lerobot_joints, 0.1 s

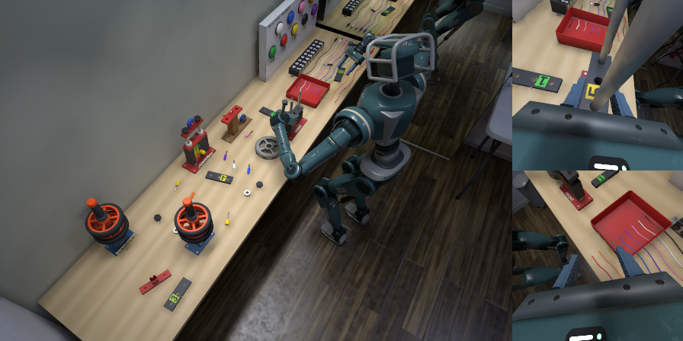R joints 77 77 -77 107 -59 64 -56, 440 -258 200, 14 66 -74, 98 -21 0, 66. L joints 21 52 -26 109 100 -59 128, 442 156 119, 21 -82 -53, -97 -25 1, 44. Torso joints 370. Base. Camera -448 1243 1521, 43 -39 -81, -68 -73 -1
{"right_j1.pos": 76.6, "right_j2.pos": 76.8, "right_j3.pos": -76.6, "right_j4.pos": 106.7, "right_j5.pos": -58.7, "right_j6.pos": 64.1, "right_j7.pos": -56.3, "right_grip.pos": 60, "left_j1.pos": 20.7, "left_j2.pos": 52.3, "left_j3.pos": -26.4, "left_j4.pos": 109.3, "left_j5.pos": 99.6, "left_j6.pos": -59.3, "left_j7.pos": 128.1, "left_grip.pos": 40, "t1.pos": 369.7, "forward.pos": 0.0, "left.pos": 0.0, "turn_left.pos": 0.0}

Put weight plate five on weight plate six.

{"right_j1.pos": 76.6, "right_j2.pos": 76.8, "right_j3.pos": -76.6, "right_j4.pos": 106.7, "right_j5.pos": -58.7, "right_j6.pos": 64.1, "right_j7.pos": -56.3, "right_grip.pos": 60, "left_j1.pos": 19.5, "left_j2.pos": 51.7, "left_j3.pos": -26.3, "left_j4.pos": 108.1, "left_j5.pos": 100.1, "left_j6.pos": -58.7, "left_j7.pos": 126.0, "left_grip.pos": 31, "t1.pos": 369.9, "forward.pos": 0.0, "left.pos": 0.0, "turn_left.pos": 0.0}
